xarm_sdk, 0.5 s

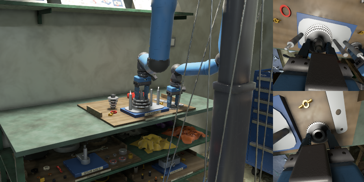R 424 -172 33, 11 0 -99, 0 -100 0, 56. L 460 48 110, 10 0 -99, 0 -100 0, 56. Base. Camera -764 935 483, 80 -56 -22, -57 -82 1
right.set_servo_cartesian([423.6, -172.2, 33.4, -180.0, -6.3, 0.1])
right.set_gripper_position(503)
left.set_servo_cartesian([459.9, 48.0, 109.7, -179.9, -5.8, 0.0])
left.set_gripper_position(505)
base.move(0.0, 0.0, 0.0)

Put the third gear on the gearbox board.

right.set_servo_cartesian([423.2, -172.1, 32.0, -180.1, -6.3, 0.1])
right.set_gripper_position(502)
left.set_servo_cartesian([460.8, 47.8, 109.1, -180.3, -5.7, 0.0])
left.set_gripper_position(144)
base.move(0.1, 0.1, 0.0)
